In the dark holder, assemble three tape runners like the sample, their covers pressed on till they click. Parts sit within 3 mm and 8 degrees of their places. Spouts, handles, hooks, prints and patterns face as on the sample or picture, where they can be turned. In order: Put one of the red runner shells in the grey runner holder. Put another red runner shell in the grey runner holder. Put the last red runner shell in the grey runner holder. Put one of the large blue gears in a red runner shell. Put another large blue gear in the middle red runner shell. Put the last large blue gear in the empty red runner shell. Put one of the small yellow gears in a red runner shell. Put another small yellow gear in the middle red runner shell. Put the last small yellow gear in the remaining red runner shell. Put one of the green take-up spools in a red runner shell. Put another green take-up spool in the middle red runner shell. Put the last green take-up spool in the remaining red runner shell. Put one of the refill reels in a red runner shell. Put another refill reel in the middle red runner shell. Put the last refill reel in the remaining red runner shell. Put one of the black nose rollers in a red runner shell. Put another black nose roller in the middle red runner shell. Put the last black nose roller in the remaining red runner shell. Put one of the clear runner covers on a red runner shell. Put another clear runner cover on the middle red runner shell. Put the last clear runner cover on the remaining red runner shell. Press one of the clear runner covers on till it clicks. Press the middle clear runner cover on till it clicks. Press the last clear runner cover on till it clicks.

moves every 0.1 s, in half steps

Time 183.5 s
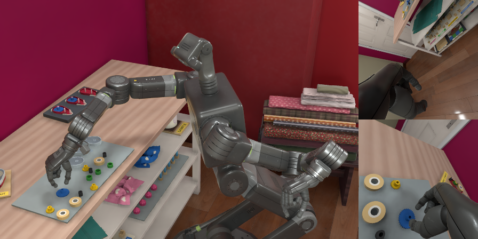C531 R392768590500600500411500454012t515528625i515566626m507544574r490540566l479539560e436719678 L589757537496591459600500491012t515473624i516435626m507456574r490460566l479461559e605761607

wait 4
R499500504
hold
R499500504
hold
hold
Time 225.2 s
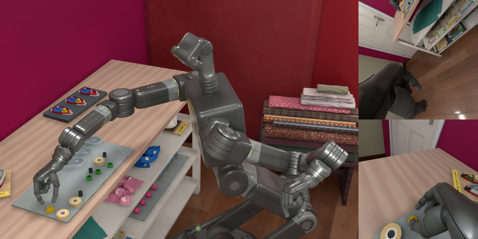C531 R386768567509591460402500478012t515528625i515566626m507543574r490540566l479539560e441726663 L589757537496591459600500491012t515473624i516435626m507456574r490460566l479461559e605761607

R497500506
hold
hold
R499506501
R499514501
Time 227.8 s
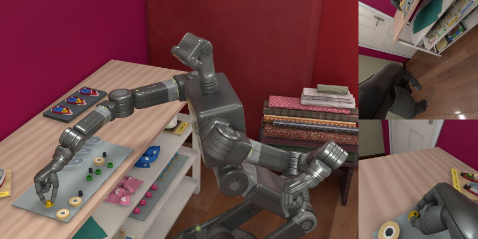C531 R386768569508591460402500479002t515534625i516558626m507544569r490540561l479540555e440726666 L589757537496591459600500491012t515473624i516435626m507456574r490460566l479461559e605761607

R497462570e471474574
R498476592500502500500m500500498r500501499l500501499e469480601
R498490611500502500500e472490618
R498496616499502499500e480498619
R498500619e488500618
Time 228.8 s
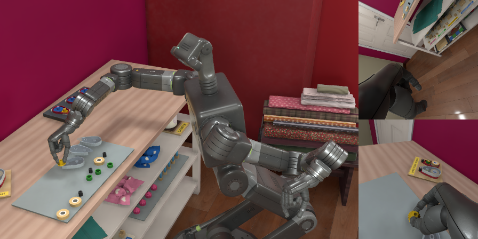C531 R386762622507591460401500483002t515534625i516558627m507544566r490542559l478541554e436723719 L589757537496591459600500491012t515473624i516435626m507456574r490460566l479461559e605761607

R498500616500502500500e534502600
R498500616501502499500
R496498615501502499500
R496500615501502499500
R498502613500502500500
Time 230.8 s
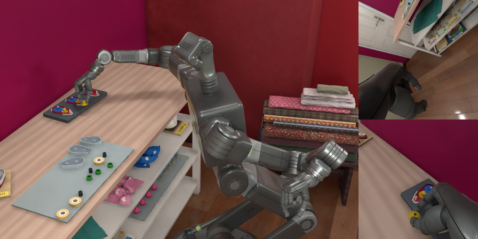C531 R386762740503591459400500492002t515533625i516557626m507544566r490542559l478541554e484725775 L589757537496591459600500491012t515473624i516435626m507456574r490460566l479461559e605761607

R498500611500502500500
R498500613500504500500e499496501
R498500613e490494496
R498502611
R497506602503502500500
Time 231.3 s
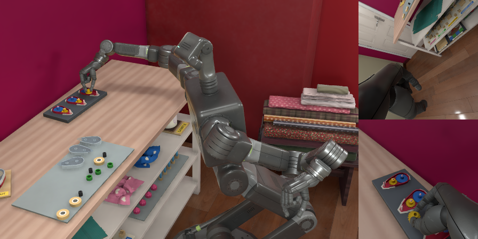C531 R386762770502591459400500494002t515533625i516557626m507544566r490542559l478541554e483725774 L589757537496591459600500491012t515473624i516435626m507456574r490460566l479461559e605761607

R496508585501504499500
R498506560
R499504534
R498502514
hold
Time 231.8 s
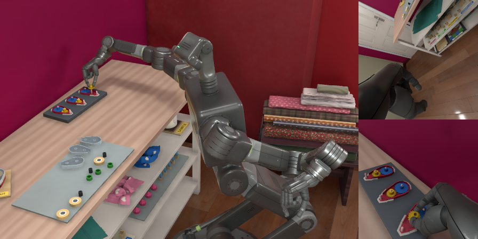C531 R386764784502591459400500495002t515533625i516557626m507544566r490542559l478541554e476725771 L589757537496591459600500491012t515473624i516435626m507456574r490460566l479461559e605761606

hold
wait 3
R498498496
hold
hold
R500498497
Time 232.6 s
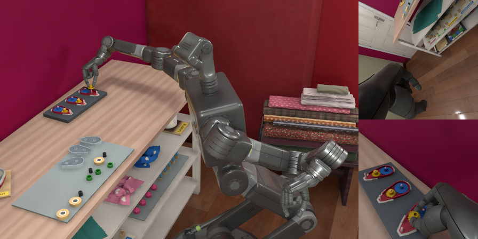C531 R385764784502591459400500496002t515533625i516557626m507544566r490542559l478541554e476725771 L589757537496591459600500491012t515473624i516435626m507456574r490460566l479461559e605761606

hold
hold
R497502497
R497506497
R497508497
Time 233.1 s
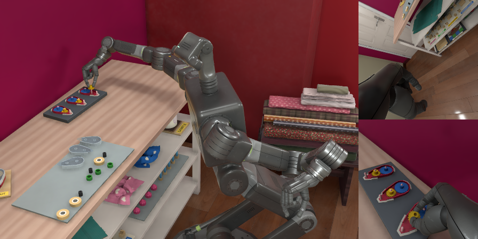C531 R385765784502591459400501495002t515533625i516557626m507544566r490542559l478541554e476725771 L589757537496591459600500491012t515473624i516435626m507456574r490460566l479461559e605761606

R498508496
R498508496
R499508499
R499512499
R499516499
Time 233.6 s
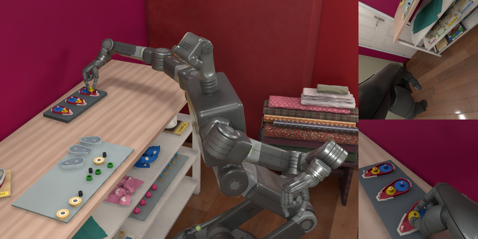C531 R385768783502591459400500496002t515533625i516557626m507544566r490542559l478541554e476726771 L589757537496591459600500491012t515473624i516435626m507456574r490460566l479461559e605761606

R500518497
R499518499
R499514499
R499508499
R500504497
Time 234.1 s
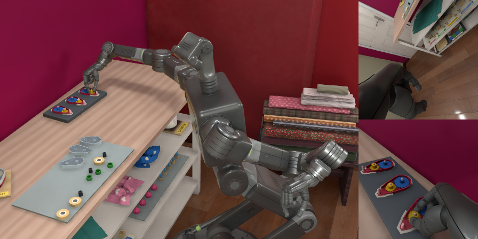C531 R385772784502591459400500495002t515533625i516557626m507544566r490542559l478541554e476728770 L589757537496591459600500491012t515473624i516435626m507456574r490460566l479461559e605761606

hold
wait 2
Rt501504499i501496499
Rt501500500i500499500
Rt500499500i500501500
Rt500498500i500502500
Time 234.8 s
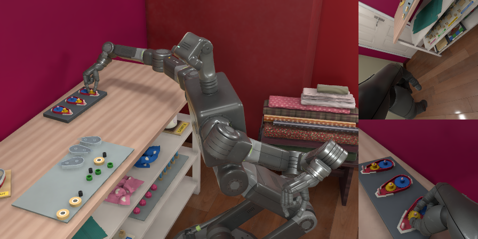C531 R386772783502591459400500496004t515532625i516559627m507544566r490542559l478541554e476728771 L589757537496591459600500491012t515473624i516435626m507456574r490460566l479461559e605761606

Rt500498500i500502500
Rt500497500i500503500
Rt500493500i499507499m500500502r500500502l500500502
Ri499505499m500498504r500500503
R499498499t499494499m500498504r500501503
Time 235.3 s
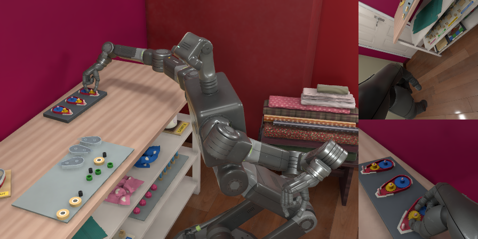C531 R385772783502591459400500495010t516528624i515565626m507542569r490542562l478541555e476728771 L589757537496591459600500491012t515473624i516435626m507456574r490460566l479461559e605761607

Rm500499503r500500502l500500502
R499494499m500500502r500500502
R499486499i500499500m500500502l500500502
R500474497t498491501i500505500m500501502r500500502
R501462493501500501500t499495501r500499501l500499501
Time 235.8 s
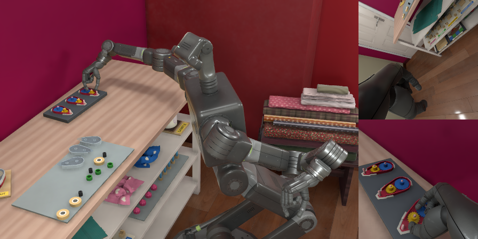C531 R386769783502591459400501496019t514521624i515567626m507542573r490542564l478541558e476727771 L589757537496591459600500491012t515473624i516435626m507456574r490460566l479461559e605761607

R503460479504498501500t500500501r500499501
R505466459504494501500t501504500m499501501r500499501
R512478433506492500500r500499501l501499501
R516488410507492501500
R520496394508492500500
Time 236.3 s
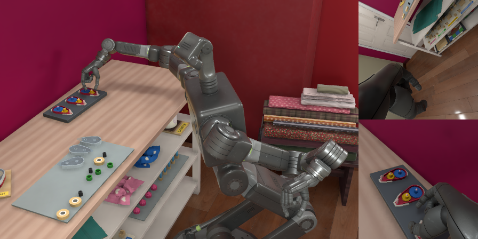C531 R388763769503593464400500491018t515524624i515570626m506544574r490540566l479539559e485725775 L589757537496591459600500491012t515473624i516435626m507456574r490460566l479461559e605761606

R522498385507492501500
R522498383507492501500
R522498385507492501500
R522500385506492500500
R523500384506492500500
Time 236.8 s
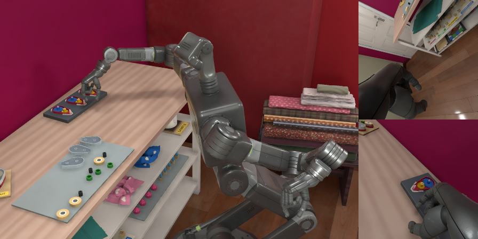C531 R394763740505595471401500484018t515524624i515570626m506544574r490540566l479539559e491724777 L589757537496591459600500491012t515473624i516435626m507456574r490460566l479461559e605761607

R523500384507490501500
R522498385507490501500e483496495
R521498387507492501500e473496492
R522498385507492501500e465496488
R522500385507492501500
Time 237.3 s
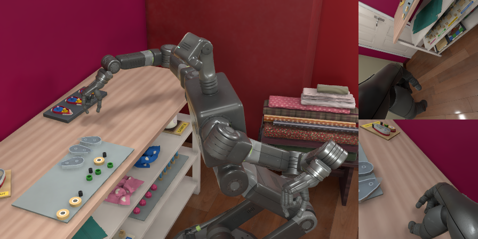C531 R400763712505597478403500476018t515524624i515570626m506544574r490540566l479539559e485724775 L589757537496591459600500491012t515473624i516435626m507456574r490460566l479461559e605761607

R522498385507492501500
R522498385507492501500
R525498385507492501500
R524500387509492502500
R522500385509492502500e428492452
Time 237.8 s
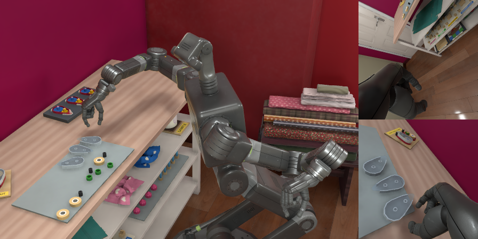C531 R406763683505599485405500470018t515524624i515570626m506544574r490540566l479539559e470724767 L589757537496591459600500491012t515473624i516435626m507456574r490460566l479461559e605761607

R522500385506492503500e423488436
R522498385506492503500
R524500387507492501500
R522498385507492504500
R522500385507492504500e431488403
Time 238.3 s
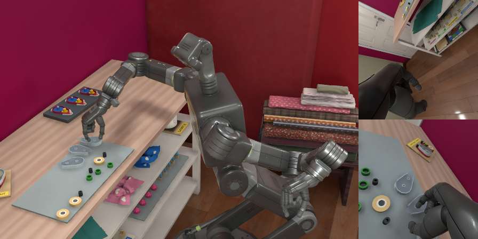C531 R412763655503600491407500463018t515524624i515570626m506544574r490540566l479539559e450722748 L589757537496591459600500491012t515473624i516435626m507456574r490460566l479461559e605761607

R524502387507492504500e438486399
R522506388506492503500e446490395
R522514388506490503500e453498391
R520518397507492504500e463500394
R517524416507492504500e475504408
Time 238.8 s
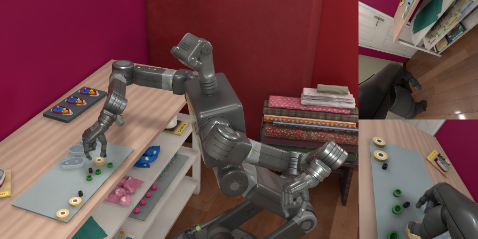C531 R418766627501600498410500457018t515524624i515570626m506544574r490540566l479539559e436720721 L589757537496591459600500491012t515473624i516435626m507456574r490460566l479461559e605761607

R512522441506494503500e485504438
R507518466
R502510486500498500500
R498504496500498500500
hold
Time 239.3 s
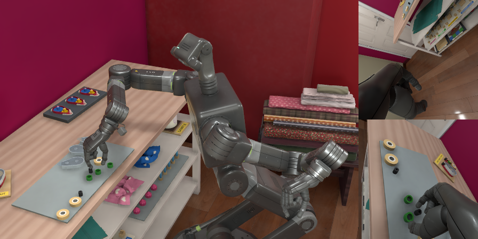C531 R419769621500600500411500454018t515524624i515570626m506544574r490540566l479539559e434721712 L589757537496591459600500491012t515473624i516435626m507456574r490460566l479461559e605761607

hold
hold
hold
R497500503
hold
R497500503
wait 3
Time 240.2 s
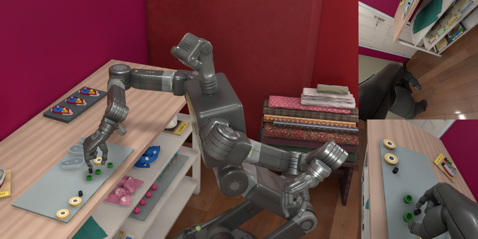C531 R419769621500600500411500454018t515524624i515570626m506544574r490540566l479539559e434721712 L589757537496591459600500491012t515473624i516435626m507456574r490460566l479461559e605761607

R499508501
R499516501
R499522501
R497524500
R497524500
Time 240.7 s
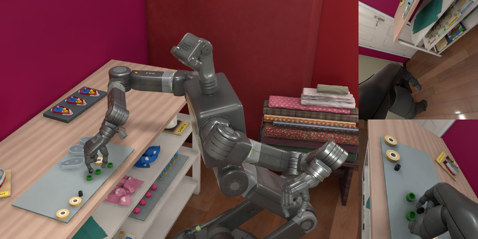C531 R419773621500600500411500454018t515524624i515570626m506544574r490540566l479539559e434724712 L589757537496591459600500491012t515473624i516435626m507456574r490460566l479461559e605761607

R497522500
R499516501
R499510501
hold
R497502500
Rt500503500i500496500
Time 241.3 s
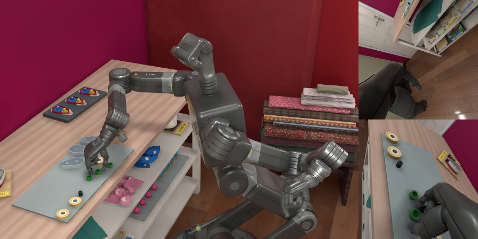C531 R419776621500600500411500454018t515524624i515570626m506544574r490540566l479539559e434726712 L589757537496591459600500491012t515473624i516435626m507456574r490460566l479461559e605761607

Rt500505500i500494500
Ri500494500
Rt500504500i500492499
Rt500504500i501492499
Rt500504500i501492499
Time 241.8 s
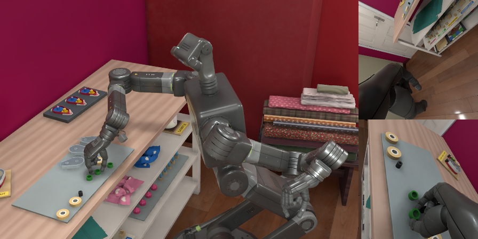C531 R419776621500600500411500454010t515529625i515565626m506544574r490540566l479539559e434726712 L589757537496591459600500491012t515473624i516435626m507456574r490460566l479461559e605761607

Rt500502499i501495499
Rt500505498i501492497m500500498r500500498l500500498
R499500501m500500497r500500497
R499492501t501507498i501493498m500500497r500500497l501500497
R499478501m500500497r500500497
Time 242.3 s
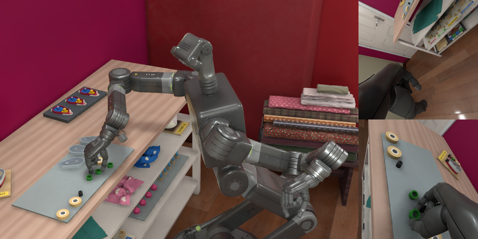C531 R419776621500600500411500454009t515529624i516562625m506544571r490540563l479539557e434726712 L589757537496591459600500491012t515473624i516435626m507456574r490460566l479461559e605761607

R497464503t500507499m500500497r500500497l501501498
R492454509500504500500m500500497l500501498
R484452526500508500500e505468518
R476454545500512500500t501506499m500500498r500501499l500501499e509468538
R464468570500514500500e515482559
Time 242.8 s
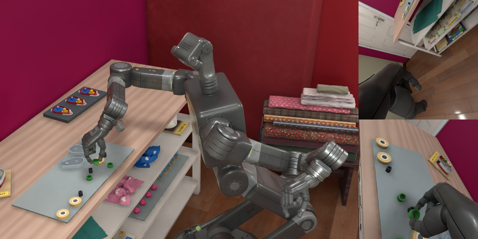C531 R417765626500600500409500458009t515529625i516563625m506544567r490540560l479540554e435719716 L589757537496591459600500491012t515473624i516435626m507456574r490460566l479461559e605761607

R454484588500516500500e520494574
R447494598500516500500t501507498r499501499
R446498599501516499500
R449500599501516499500
R449500599500516500500
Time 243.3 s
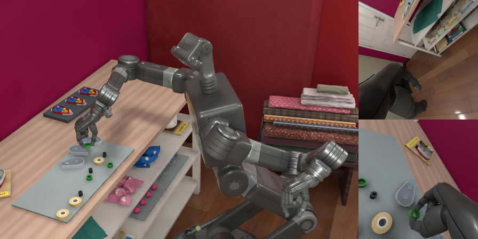C531 R405763650500600500404500471009t516530624i516563625m506544567r490541559l479541554e442720735 L589757537496591459600500491012t515473624i516435626m507456574r490460566l479461559e605761607

R447500601500516500500e539500570
R446500599500516500500
R446500599500516500500
R449502599500516500500
R449500599500516500500
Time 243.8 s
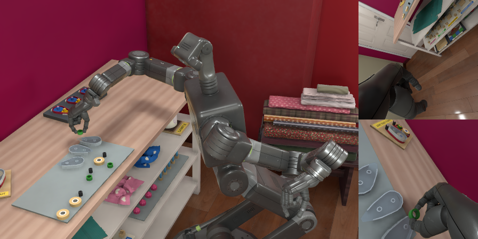C531 R392763675500600500401500485009t516530624i516563625m506544567r490541559l479541554e452721750 L589757537496591459600500491012t515473624i516435626m507456574r490460566l479461559e605761607

R447498598501516501500e532498536
R447500598501516501500e529496531
R447500598500516500500
R449500599500516500500
R447498598500516500500
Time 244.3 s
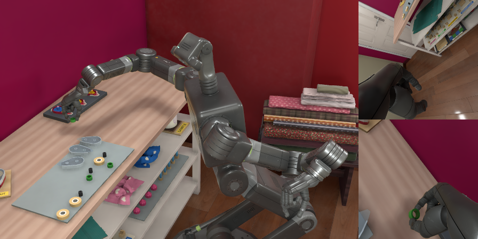C531 R380763701500600500400500499009t516530624i516563625m506544567r490541559l479541554e459722758 L589757537496591459600500491012t515473624i516435626m507456574r490460566l479461559e605761607

R449500596501516501500
R449502596501518501500
R449504596501518501500e504498504
R450504592500516500500e500496500
R456504582500516500500
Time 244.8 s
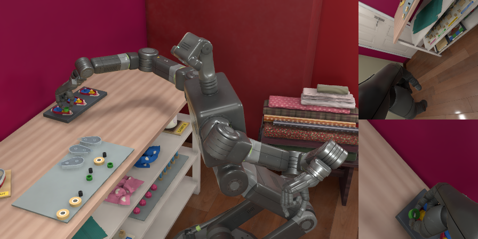C531 R367764726500600500401500514009t516530624i516563625m506544567r490541559l479541554e461722760 L589757537496591459600500491012t515473624i516435626m507456574r490460566l479461559e605761607

R465508566500514500500
R478506539501510501500
R487504518501506501500
R493502505
hold
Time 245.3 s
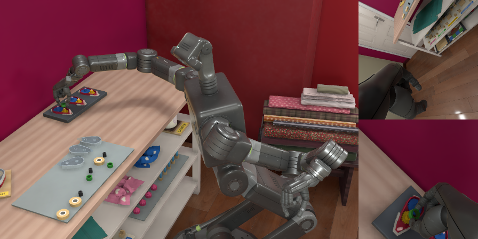C531 R362766736500600500402500521009t516530624i516563625m506544567r490541559l479541554e460723759 L589757537496591459600500491012t515473624i516435626m507456574r490460566l479461559e605761607

hold
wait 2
R500498497
R500498494
hold
hold
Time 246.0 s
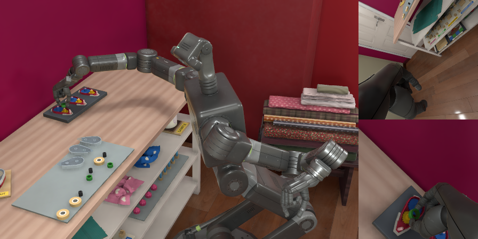C531 R362766736500600500402500521009t516530624i516563625m506544567r490541559l479541554e460723759 L589757537496591459600500491012t515473624i516435626m507456574r490460566l479461559e605761607

hold
R500504497
R499510499
R499514499
R499514499
R499512499
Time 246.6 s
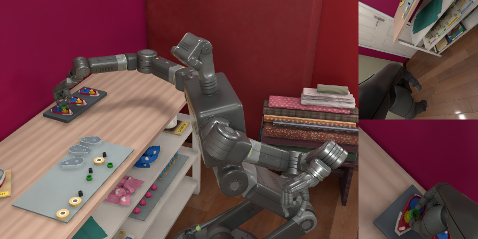C531 R362768736500600500402500521009t516530624i516563625m506544567r490541559l479541554e460724759 L589757537496591459600500491012t515473624i516435626m507456574r490460566l479461559e605761607

R499512499
R499512499
R499514499
R499512499
R499510499
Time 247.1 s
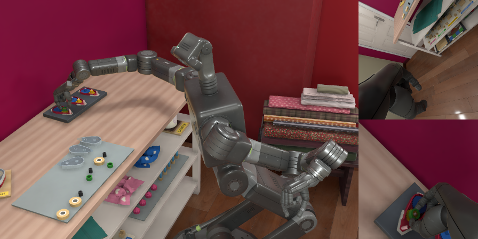C531 R362771736500600500402500521009t516530624i516563625m506544567r490541559l479541554e460725759 L589757537496591459600500491012t515473624i516435626m507456574r490460566l479461559e605761607

hold
hold
hold
hold
Rt501503499i500497499
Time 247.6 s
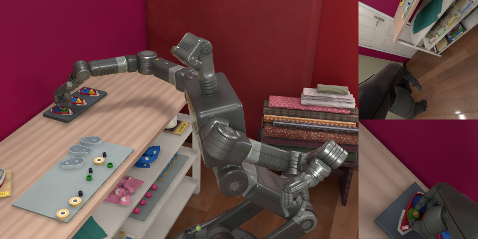C531 R362772736500600500402500521009t516530624i516563625m506544567r490541559l479541554e460725759 L589757537496591459600500491012t515473624i516435626m507456574r490460566l479461559e605761607

Rt500501500i500499500
Rt500499500i500501500
Rt500498500i500502500
Rt500498500i500502500
Rt500497500i500502500
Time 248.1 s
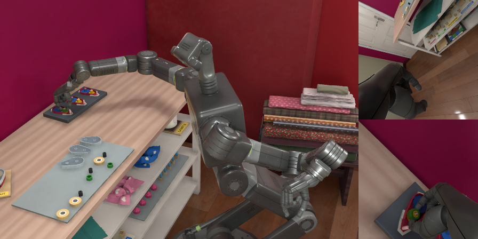C531 R362772736500600500402500521012t516528624i516566626m506544567r490541559l479541554e460725759 L589757537496591459600500491012t515473624i516435626m507456574r490460566l479461559e605761607

hold
Rt499497500
R500494497
R500486497
R500474497t499497500i500503500m500500502r500500502l500500501
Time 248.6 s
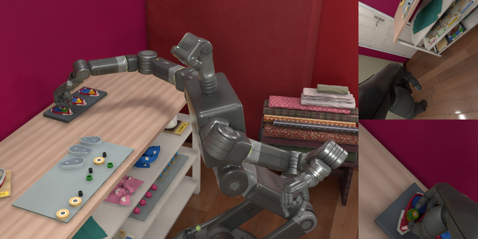C531 R362770736500600500402500521015t516525624i516567626m506544567r490541559l479541554e460725759 L589757537496591459600500491012t515473624i516435626m507456574r490460566l479461559e605761607

R500464494t500499500l500498503
R508460483m500500502l500499504
R519466464501498499500m500500502r500500502l501498503e503482503
R534478441501496499500i499500500m500500502r500500502l501499502
R548490419m500500502r500500502l500500502
